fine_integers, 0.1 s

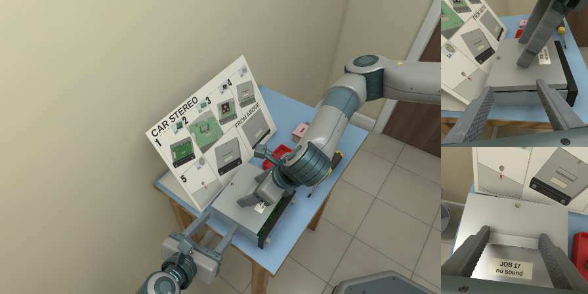R 624 40 93, 51 -1 -86, -3 -100 0, 79. L 641 168 99, 9 -88 -47, -99 -10 0, 70. Base. Camera 406 423 815, 40 -50 -77, -82 -56 -7
62399,4003,9266,30199,-401,8361,7913,64124,16818,9924,16512,-14889,9937,7020,0,0,0

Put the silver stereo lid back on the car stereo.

62357,4032,8541,30086,-512,8505,6913,64121,16816,9931,16520,-14897,9932,7020,-7,2,0
